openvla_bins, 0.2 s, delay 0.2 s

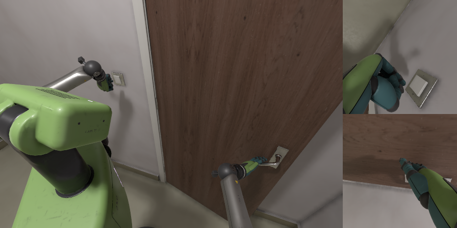R 405 306 755, 71 68 17, 46 -64 61, 28, tips 56 104 75, 28 141 100, 5 153 102, -18 145 98, -40 123 85. L -358 -197 960, 35 -28 89, 51 -75 -43, 0, tips 21 -44 80, 17 -48 125, 6 -44 74, -10 -40 66, -22 -39 60. Camera 1670, -4 -77 -64

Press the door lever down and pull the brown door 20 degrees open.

111 128 120 146 119 141 70 128 128 128 127 128 127 128 128 128 128 128 128 128 128 128 128 128 128 128 128 128 0 128 128 128 128 128 128 128 128 128 128 128 128 128 128 128
